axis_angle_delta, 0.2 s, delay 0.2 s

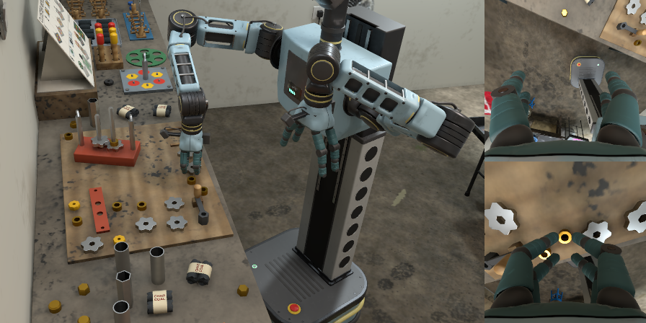R 424 -128 71, 0 0 -100, -62 -78 0, 17, tips 19 -16 131, 19 17 131, -19 17 131, -19 -17 131. L 376 295 363, 0 0 -100, 0 -100 0, 112, tips 19 66 131, 19 -66 131, -19 -66 131, -19 66 131. Base. Camera 1104 984 1051, -50 -64 -59, -81 58 6

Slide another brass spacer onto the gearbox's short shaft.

right position: 0.1 0.0 -1.3; rotation: 0.99 0.02 0.14 0.2; gripper: 1.8; thumb: 0.0 0.0 0.0; index: 0.0 0.0 0.0; middle: 0.0 0.0 0.0; ring: 0.0 0.0 0.0
left position: 0.0 0.0 0.0
base: 0.0 0.0 0.0
